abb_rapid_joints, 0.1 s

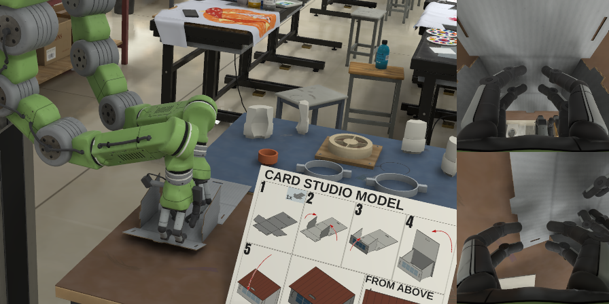R joints 13 -17 62 66 132 145 31, 468 -248 44, 2 15 -99, 14 98 16, 35, tips 18 -23 129, 18 28 130, -18 28 131, -18 -24 130. L joints -32 9 22 80 152 127 -16, 446 -122 23, -3 -33 -94, 99 -14 1, 23, tips 18 21 147, 18 -18 146, -18 -18 147, -18 18 147. Torso joints 736. Base. Camera 816 -1747 897, -15 91 -39, 98 19 7
T_ROB_R: MoveAbsJ [13.1,-17.1,61.8,66.1,131.8,145.0,30.6], vmax, fine, tool0;
T_ROB_R: g_MoveTo 34.9;
T_ROB_R: Set_thumb [18.4,-22.8,129.1];
T_ROB_R: Set_index [18.4,28.1,130.4];
T_ROB_R: Set_middle [-18.4,27.7,130.8];
T_ROB_R: Set_ring [-18.4,-24.0,129.6];
T_ROB_L: MoveAbsJ [-32.2,9.2,22.2,80.1,152.4,127.5,-16.0], vmax, fine, tool0;
T_ROB_L: g_MoveTo 23.2;
T_ROB_L: Set_thumb [18.3,21.2,147.0];
T_ROB_L: Set_index [18.4,-18.0,146.2];
T_ROB_L: Set_middle [-18.4,-17.7,146.7];
T_ROB_L: Set_ring [-18.4,17.7,146.7];
Set_torso [736.3];
Set_base [0.0,0.0,0.0];

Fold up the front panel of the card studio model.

T_ROB_R: MoveAbsJ [14.6,-15.2,56.1,67.0,135.7,139.6,32.8], vmax, fine, tool0;
T_ROB_R: g_MoveTo 40.2;
T_ROB_R: Set_thumb [18.4,-28.0,130.3];
T_ROB_R: Set_index [18.4,28.4,130.1];
T_ROB_R: Set_middle [-18.4,27.6,130.1];
T_ROB_R: Set_ring [-18.4,-27.1,130.8];
T_ROB_L: MoveAbsJ [-31.8,9.2,21.1,79.5,153.8,125.9,-15.6], vmax, fine, tool0;
T_ROB_L: g_MoveTo 47.9;
T_ROB_L: Set_thumb [18.3,29.2,150.0];
T_ROB_L: Set_index [18.4,-34.1,150.1];
T_ROB_L: Set_middle [-18.4,-18.4,146.5];
T_ROB_L: Set_ring [-18.4,18.4,146.5];
Set_base [0.0,-0.2,0.0];
